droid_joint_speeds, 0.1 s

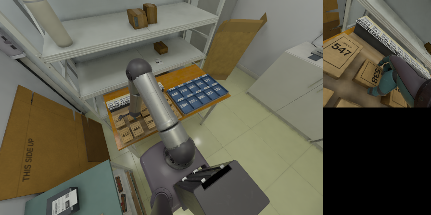R joints -5 58 11 110 31 -29 -24, 535 112 800, 0 0 -100, 100 -1 0, 50, tips 15 1 125, 15 90 125, 6 43 74, -10 40 66, -21 39 59. Torso joints 746. Base. Camera 5 121 1619, 49 -27 -83, -47 -88 0

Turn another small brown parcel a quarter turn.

[-0.05, -0.26, -0.05, 0.12, 0.13, 0.14, -0.06, 0.64, 0.005, 0.024, 0.000, 0.005, -0.022, 0.000, 0.000, 0.000, 0.000, 0.000, 0.000, 0.000, 0.000, 0.000, 0.000, 0.001, 0.000, 0.000, 0.00]
